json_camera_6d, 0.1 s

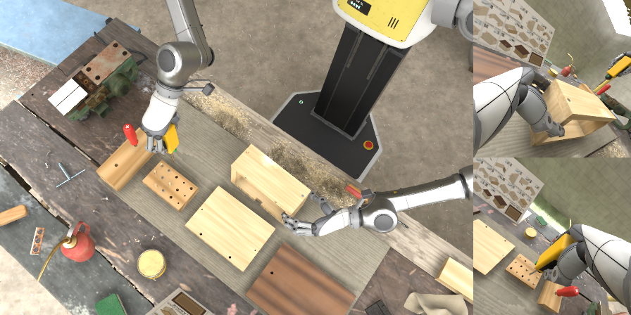R -180 -46 1079, -2 41 91, -54 76 -36, 35, tips 14 25 134, 26 76 135, 7 77 135, -11 46 61. L 172 137 1192, -73 -43 53, 64 -70 32, 83, tips 10 1 134, 25 -98 136, 7 -99 136, -11 -99 131. Base. Camera 2055, 2 -40 -92
{"right": {"position": [-0.180, -0.046, 1.079], "rotation": [0.843, 0.496, -0.210, -0.538, 0.764, -0.355], "gripper": 0.035, "thumb": [0.014, 0.025, 0.134], "index": [0.026, 0.076, 0.135], "middle": [0.007, 0.077, 0.135], "ring": [-0.011, 0.046, 0.061]}, "left": {"position": [0.172, 0.137, 1.192], "rotation": [-0.232, -0.572, -0.787, 0.642, -0.698, 0.317], "gripper": 0.083, "thumb": [0.010, 0.001, 0.134], "index": [0.025, -0.098, 0.136], "middle": [0.007, -0.099, 0.136], "ring": [-0.011, -0.099, 0.131]}, "base": [0.000, 0.000, 0.000]}

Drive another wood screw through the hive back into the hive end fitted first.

{"right": {"position": [-0.203, -0.035, 1.120], "rotation": [0.842, 0.497, -0.210, -0.540, 0.761, -0.359], "gripper": 0.020, "thumb": [0.016, 0.068, 0.116], "index": [0.023, 0.052, 0.127], "middle": [0.006, 0.055, 0.127], "ring": [-0.011, 0.046, 0.060]}, "left": {"position": [0.172, 0.137, 1.192], "rotation": [-0.231, -0.571, -0.788, 0.640, -0.699, 0.319], "gripper": 0.069, "thumb": [0.007, -0.048, 0.128], "index": [0.023, -0.071, 0.134], "middle": [0.007, -0.084, 0.134], "ring": [-0.010, -0.091, 0.131]}, "base": [0.000, 0.000, 0.000]}
